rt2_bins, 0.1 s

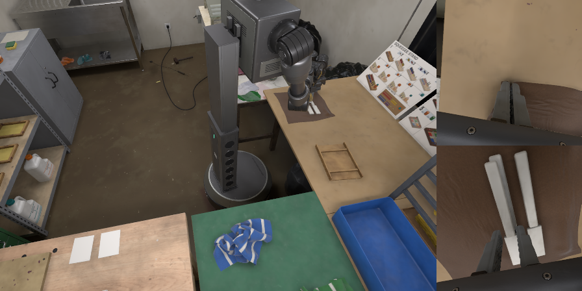R 451 -31 887, 1 -14 -99, 96 -27 5, 22. L 586 61 859, 10 -2 -99, -19 -98 0, 2. Base. Camera -466 -911 1864, 21 60 -77, 93 -37 -4

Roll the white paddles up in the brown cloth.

0 128 128 129 128 128 128 204 128 128 128 128 128 128 255 128 128 128
